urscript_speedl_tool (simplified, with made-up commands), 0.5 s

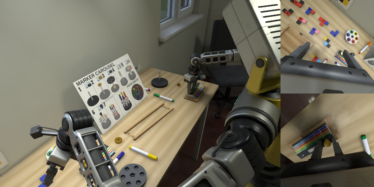R 305 684 1045, 0 100 0, -80 0 -60, 32. L -271 510 380, -50 87 6, 12 0 99, 110. Base. Camera 732, -2 56 83, 100 3 0

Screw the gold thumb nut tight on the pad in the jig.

right: speedl(in_tool([0.000, 0.000, 0.000, 0.00, 0.00, -0.01]), a=5)
right: rq_move(255)
left: speedl(in_tool([0.000, 0.000, 0.000, 0.00, 0.00, 0.00]), a=5)
left: rq_move(0)
set_base([0.000, 0.000, 0.000])
